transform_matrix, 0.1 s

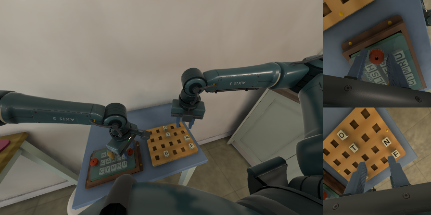R 366 -201 142, 7 -4 -100, -43 -90 1, 40. L 361 40 63, 0 1 -100, -77 64 0, 36. Base. Camera 110 -25 495, 72 -22 -65, -29 -96 0
right matrix: 0.900 -0.430 0.068 0.366 -0.428 -0.903 -0.045 -0.201 0.080 0.011 -0.997 0.142; gripper: 0.040
left matrix: -0.640 -0.768 0.004 0.361 -0.768 0.640 0.005 0.040 -0.007 0.000 -1.000 0.063; gripper: 0.036
base: 0.000 0.000 0.000

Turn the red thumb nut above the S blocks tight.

left matrix: -0.287 -0.958 0.002 0.361 -0.958 0.287 0.008 0.040 -0.008 0.000 -1.000 0.063; gripper: 0.000
